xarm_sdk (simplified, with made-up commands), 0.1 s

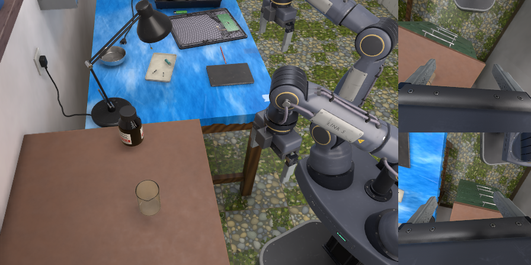R 150 -471 357, 0 0 -100, 0 100 0, 110. L 438 -84 328, 0 0 -100, 0 100 0, 110. Camera 846 293 999, -33 -59 -74, -88 47 2
right.set_servo_cartesian([150.5, -471.1, 356.9, 179.9, -0.1, -180.0])
right.set_gripper_position(850)
left.set_servo_cartesian([437.7, -84.4, 328.4, 179.9, -0.1, -180.0])
left.set_gripper_position(850)

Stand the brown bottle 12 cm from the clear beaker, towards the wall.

right.set_servo_cartesian([150.5, -470.7, 377.0, 180.0, -0.1, -180.0])
left.set_servo_cartesian([438.6, -84.4, 349.6, 179.9, -0.1, -180.0])
